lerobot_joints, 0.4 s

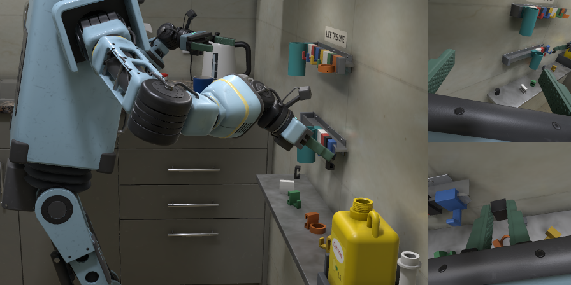R joints 27 73 -31 124 19 -58 -113, 489 -414 196, 80 -14 -58, -17 -98 0, 19. L joints 21 39 13 121 -82 58 -40, 456 264 370, 59 -80 -7, -80 -59 -9, 110. Torso joints 503. Base. Camera -166 -1626 572, 30 92 -25, 95 -30 2
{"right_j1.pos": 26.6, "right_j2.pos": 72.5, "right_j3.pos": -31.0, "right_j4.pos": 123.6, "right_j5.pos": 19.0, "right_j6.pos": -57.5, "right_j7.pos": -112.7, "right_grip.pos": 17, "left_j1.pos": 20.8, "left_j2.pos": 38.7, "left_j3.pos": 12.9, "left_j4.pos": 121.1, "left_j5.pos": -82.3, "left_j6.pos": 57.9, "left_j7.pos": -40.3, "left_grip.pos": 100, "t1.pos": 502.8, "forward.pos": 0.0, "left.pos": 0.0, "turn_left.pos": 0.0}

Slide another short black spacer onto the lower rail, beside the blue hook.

{"right_j1.pos": 32.8, "right_j2.pos": 67.4, "right_j3.pos": -31.8, "right_j4.pos": 121.1, "right_j5.pos": 20.8, "right_j6.pos": -63.5, "right_j7.pos": -116.5, "right_grip.pos": 0, "left_j1.pos": 20.8, "left_j2.pos": 38.7, "left_j3.pos": 12.9, "left_j4.pos": 121.1, "left_j5.pos": -82.2, "left_j6.pos": 57.9, "left_j7.pos": -40.3, "left_grip.pos": 100, "t1.pos": 502.8, "forward.pos": 0.1, "left.pos": 0.1, "turn_left.pos": 0.0}
